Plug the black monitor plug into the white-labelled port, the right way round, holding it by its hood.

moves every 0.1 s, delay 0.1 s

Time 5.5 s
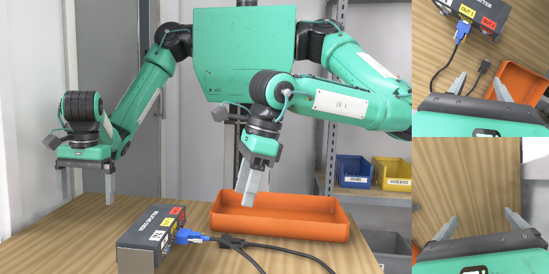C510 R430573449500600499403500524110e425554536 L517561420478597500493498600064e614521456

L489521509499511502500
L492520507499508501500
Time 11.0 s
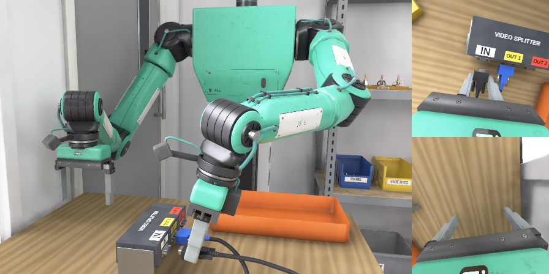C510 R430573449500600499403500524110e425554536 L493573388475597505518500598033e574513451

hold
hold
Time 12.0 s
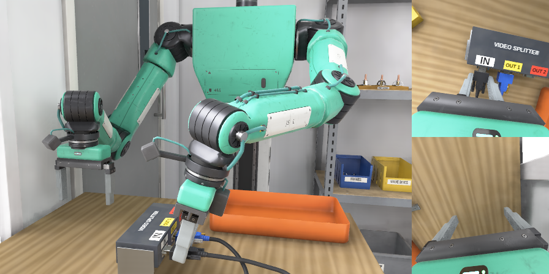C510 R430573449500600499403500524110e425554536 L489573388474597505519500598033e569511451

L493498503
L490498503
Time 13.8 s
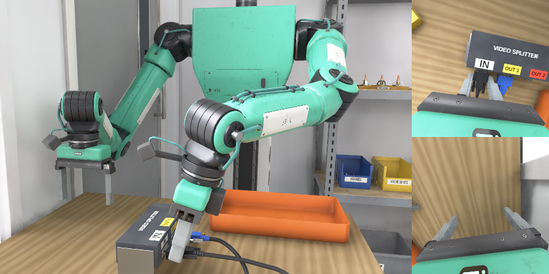C510 R430573449500600499403500524110e425554536 L487573388475597505518500598033e568510451

hold
L502498500
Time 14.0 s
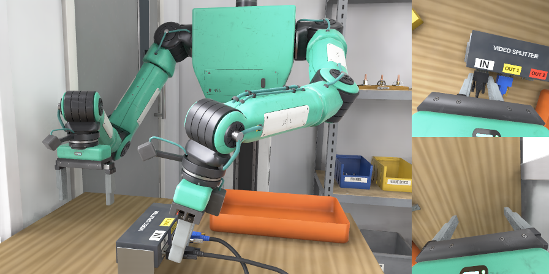C510 R430573449500600499403500524110e425554536 L487573388474597505518500598033e568510451

R500499502 L500498500500500500513
R500499501 L500498500
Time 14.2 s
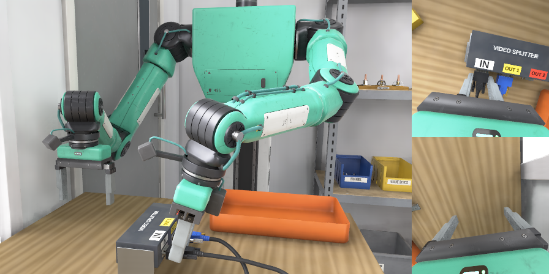C510 R430573449500600499403500524110e425554536 L487573388474597505518500598033e568510451

hold
hold
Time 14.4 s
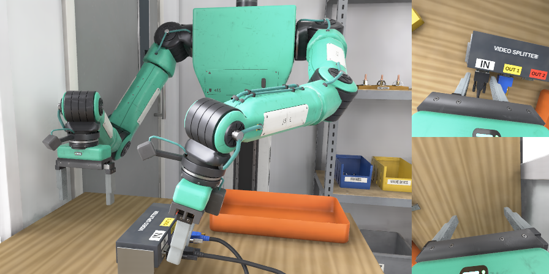C510 R430573449500600499403500524110e425554536 L487573388474596505518500598046e567510451

R501498501 L501498502
L503493502
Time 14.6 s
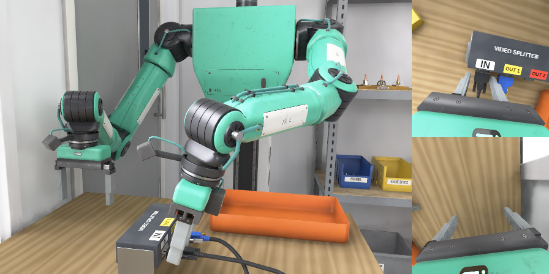C510 R430573449500600499403500524110e425554536 L487573388474597505518500598046e567510451

L505487501500500500504
L507479500
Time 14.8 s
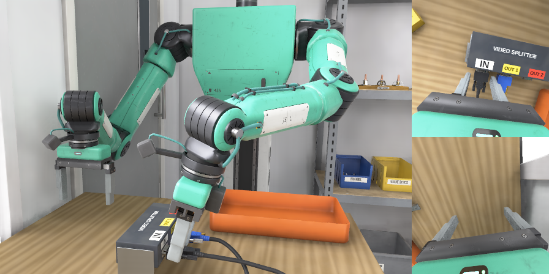C510 R430573449500600499403500524110e425554536 L487571388474597505519500598049e568510451

L507472500500500500519
R501499501 L509466499
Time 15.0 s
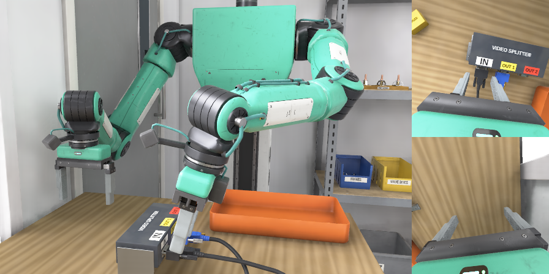C510 R430573449500600499403500524110e425554536 L489566388474597505518500598061e570509450

L511462499500500500514
L510464500
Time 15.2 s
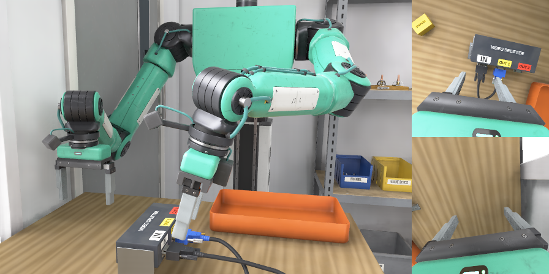C510 R430573449500600499403500524110e425554536 L490559387475597505518500598080e573507449

L509469500500500500507
L507476500
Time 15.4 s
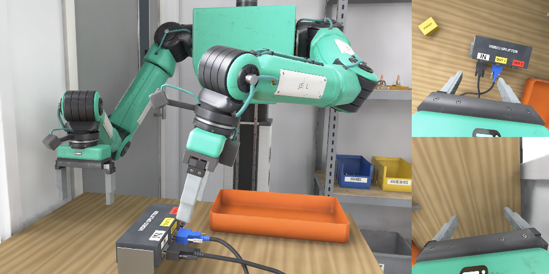C510 R430573449500600499403500524110e425554536 L492552387474597505518500598090e576504447

L505484500
L502492501
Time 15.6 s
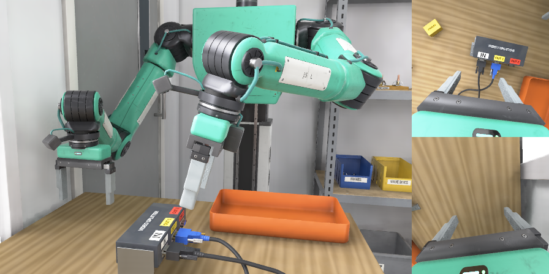C510 R430573449500600499403500524110e425554536 L494547386475597504518500598090e577503446

hold
hold
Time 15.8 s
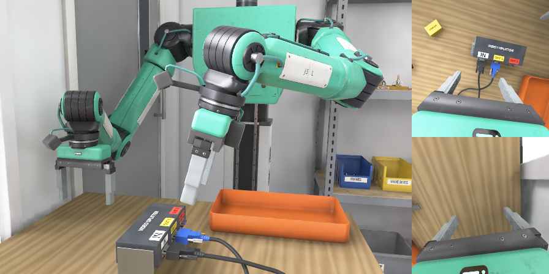C510 R430573449500600499403500524110e425554536 L494546386475597505518500598090e578502446

hold
hold
